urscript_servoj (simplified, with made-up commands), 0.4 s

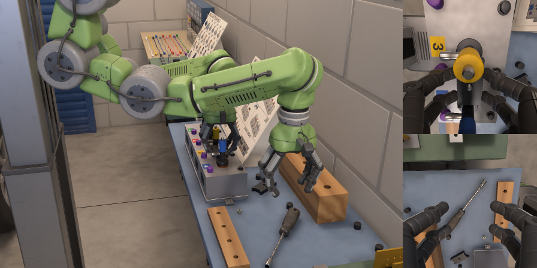R joints 20 -23 80 49 130 135 -70, 456 -332 199, 0 0 -100, -100 0 0, 55, tips 19 -36 147, 18 36 147, -18 35 147, -18 -36 146. L joints -27 -21 44 82 131 134 -22, 387 39 116, 0 0 -100, 100 0 0, 29, tips 18 22 146, 18 -23 145, -18 -23 145, -18 23 145. Torso joints 831. Base. Camera 131 -1096 682, 16 90 -41, 98 -18 -2
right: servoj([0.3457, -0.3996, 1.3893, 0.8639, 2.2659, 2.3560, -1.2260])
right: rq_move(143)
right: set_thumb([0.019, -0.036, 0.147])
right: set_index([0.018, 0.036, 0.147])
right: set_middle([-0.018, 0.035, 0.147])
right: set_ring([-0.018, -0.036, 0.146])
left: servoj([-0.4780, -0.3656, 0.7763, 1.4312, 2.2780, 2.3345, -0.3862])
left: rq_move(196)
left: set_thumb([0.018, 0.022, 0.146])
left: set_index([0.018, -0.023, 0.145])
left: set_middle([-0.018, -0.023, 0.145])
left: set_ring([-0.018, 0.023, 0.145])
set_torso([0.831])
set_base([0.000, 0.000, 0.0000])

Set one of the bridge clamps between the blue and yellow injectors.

right: servoj([0.3455, -0.3977, 1.3881, 0.8625, 2.2661, 2.3556, -1.2256])
right: rq_move(161)
right: set_thumb([0.019, -0.031, 0.147])
right: set_index([0.018, 0.031, 0.147])
right: set_middle([-0.018, 0.030, 0.147])
right: set_ring([-0.018, -0.031, 0.146])
left: servoj([-0.4792, -0.3609, 0.7652, 1.4306, 2.2870, 2.3206, -0.3753])
left: rq_move(225)
left: set_thumb([0.018, 0.015, 0.143])
left: set_index([0.018, -0.013, 0.142])
left: set_middle([-0.018, -0.012, 0.142])
left: set_ring([-0.018, 0.013, 0.142])
set_base([0.000, 0.000, -0.0003])
